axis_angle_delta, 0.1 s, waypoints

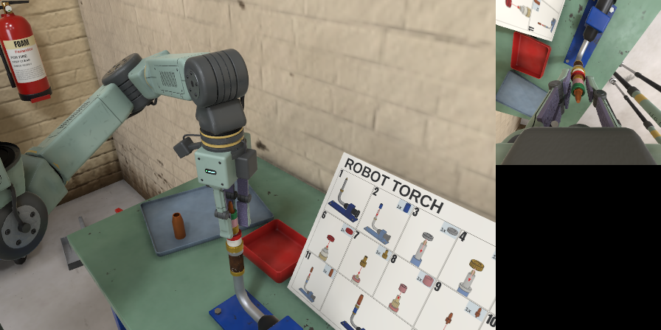R 437 -306 235, 0 0 -100, -99 -11 0, 26. Base. Camera -3 -650 673, 71 49 -51, 53 -84 -7

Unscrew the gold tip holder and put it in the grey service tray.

position: -0.1 0.0 0.0; rotation: 0.00 0.00 -1.00 13.6; gripper: 0.9
base: 0.0 0.0 0.0
